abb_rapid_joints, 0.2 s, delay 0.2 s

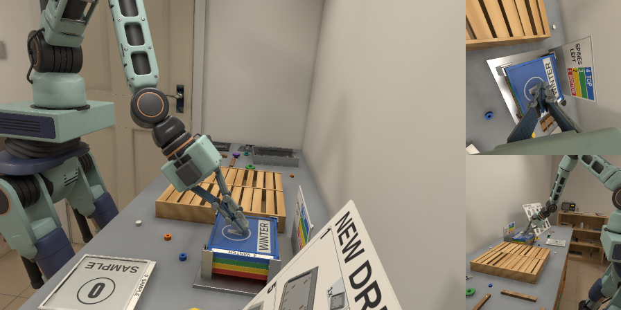R joints 32 47 -2 110 117 26 -56, 593 -247 885, 65 2 -76, 76 2 65, 0. Torso joints 410. Base. Camera 628 -742 1178, -11 95 -29, 99 14 7
MoveAbsJ [31.7,47.1,-2.3,109.7,116.5,26.3,-55.8], vmax, fine, tool0;
g_MoveTo 0.0;
Set_torso [410.2];
Set_base [0.0,0.0,0.0];

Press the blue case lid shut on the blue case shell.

MoveAbsJ [32.1,46.7,-2.3,110.0,115.8,26.2,-55.4], vmax, fine, tool0;
Set_base [0.0,-0.1,0.0];
